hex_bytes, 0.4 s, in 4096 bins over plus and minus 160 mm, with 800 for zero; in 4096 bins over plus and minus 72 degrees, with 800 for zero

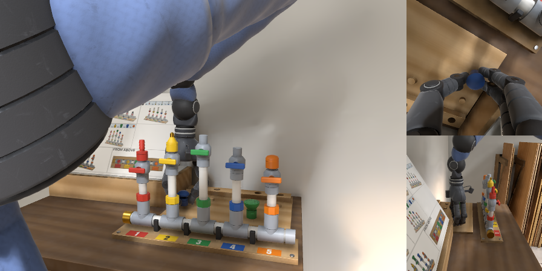R -58 303 883, -3 100 -1, -99 -3 -13, 16, tips 0 -21 176, 15 17 178, -15 17 177. Camera 1168, 0 14 99, 100 1 0

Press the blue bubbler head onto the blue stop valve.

8877DA4AF8078077C4FE5800800800800800800800800800
